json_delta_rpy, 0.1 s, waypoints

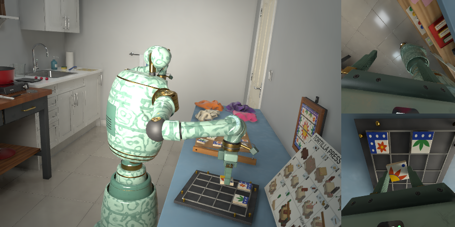R 157 -674 65, 0 1 -100, -58 -81 -1, 49. L 320 340 166, 0 0 -100, 0 -100 0, 110. Base. Camera -489 -1419 569, 44 86 -26, 90 -44 7

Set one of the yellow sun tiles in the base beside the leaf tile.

{"right": {"position": {"x": -29.8, "y": -37.8, "z": -10.1}, "rotation": {"roll": -0.2, "pitch": 0.1, "yaw": -9.8}, "grip": 0.36}, "left": {"position": {"x": 0.1, "y": 0.1, "z": 0.0}, "rotation": {"roll": 0.0, "pitch": 0.2, "yaw": 0.0}}, "base": {"forward": -0.2, "left": 0.2, "turn_left": 0.0}}
